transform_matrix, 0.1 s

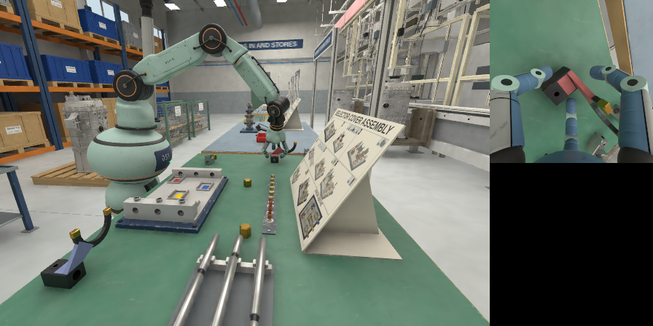R 560 156 842, -5 46 -88, 82 53 23, 60, tips 0 -38 147, 33 19 147, -33 19 147. Base. Camera 572 -918 1120, -14 95 -29, 99 14 -2
matrix: -0.574 0.817 -0.054 0.560 0.711 0.530 0.462 0.156 0.407 0.227 -0.885 0.842; gripper: 0.060; thumb: 0.000 -0.038 0.147; index: 0.033 0.019 0.147; middle: -0.033 0.019 0.147
base: 0.000 0.000 0.000

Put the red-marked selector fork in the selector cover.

matrix: -0.575 0.817 -0.051 0.560 0.712 0.530 0.462 0.156 0.404 0.229 -0.886 0.836
